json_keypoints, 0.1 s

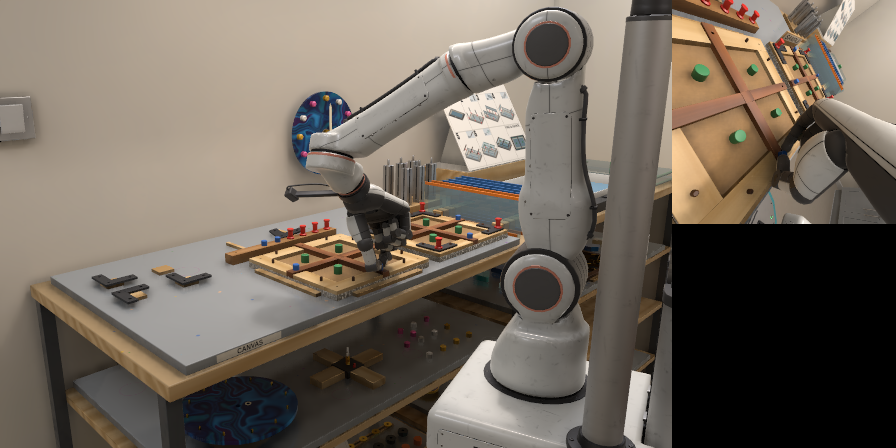R 402 -124 883, -28 -1 -96, 8 -100 -1, 0, tips 24 52 153, 26 80 156, 9 64 89, -15 61 80, -32 60 72. Base. Camera -116 979 1312, 48 -84 -26, -87 -49 -1
{"arm": {"points": [435.2, -122.4, 998.0, 401.2, -113.8, 882.8, 402.8, -133.7, 882.6], "thumb": [24.5, 51.7, 153.1], "index": [26.0, 79.8, 155.7], "middle": [8.9, 63.9, 89.5], "ring": [-14.7, 61.3, 79.8], "little": [-31.5, 59.7, 72.3]}, "base": [0.0, 0.0, 0.000]}

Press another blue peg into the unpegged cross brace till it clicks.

{"arm": {"points": [434.0, -121.5, 984.7, 398.6, -112.2, 869.9, 400.2, -132.1, 869.6], "thumb": [28.7, 75.8, 140.7], "index": [31.1, 55.7, 141.5], "middle": [8.9, 63.9, 89.9], "ring": [-14.6, 61.5, 79.7], "little": [-30.9, 59.7, 72.1]}}
